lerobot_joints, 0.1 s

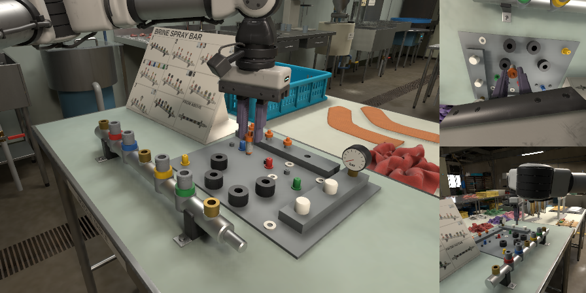R joints -48 92 84 115 86 95 106, 678 -71 135, 0 0 -100, -13 99 0, 20. Torso joints 680. Base. Camera 262 -335 351, 70 56 -45, 63 -78 1
{"j1.pos": -48.1, "j2.pos": 92.0, "j3.pos": 84.0, "j4.pos": 114.9, "j5.pos": 85.5, "j6.pos": 94.7, "j7.pos": 105.7, "grip.pos": 18, "t1.pos": 679.8, "forward.pos": 0.0, "left.pos": 0.0, "turn_left.pos": 0.0}

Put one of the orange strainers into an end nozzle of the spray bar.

{"j1.pos": -53.8, "j2.pos": 92.9, "j3.pos": 81.2, "j4.pos": 124.7, "j5.pos": 82.0, "j6.pos": 95.9, "j7.pos": 101.1, "grip.pos": 13, "t1.pos": 679.8, "forward.pos": 0.0, "left.pos": 0.0, "turn_left.pos": 0.0}
